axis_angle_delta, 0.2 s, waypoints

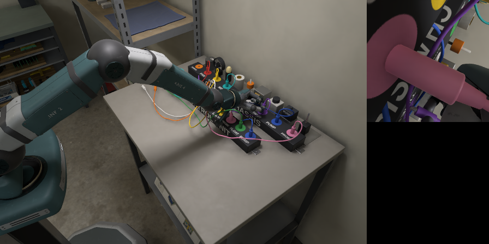R 855 19 910, 74 -55 -39, 57 82 -8, 0, tips 14 35 106, 19 55 109, 6 45 62. Base. Camera 349 -540 1537, 23 69 -69, 92 -38 -8

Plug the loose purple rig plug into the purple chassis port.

position: 0.1 0.1 0.5; rotation: -0.44 0.88 -0.16 0.2; thumb: 0.6 2.2 -1.4; index: 0.5 -2.1 -1.6; middle: 0.0 0.1 0.0
base: 0.0 0.0 -0.1
